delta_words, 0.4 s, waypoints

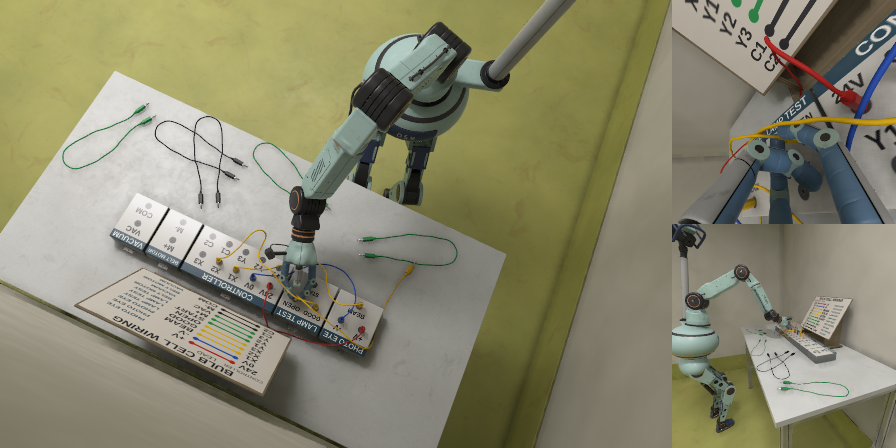R 56 1442 259, -8 48 -87, 6 88 48, 14, tips 0 27 100, 5 -3 143, -11 -3 146. Base. Camera 1531, 11 95 30, 99 -11 0

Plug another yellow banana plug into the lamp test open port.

R right 1 down 17 away 2 tipaway 0 close 13t500500499i500510504m512503496 B500500500
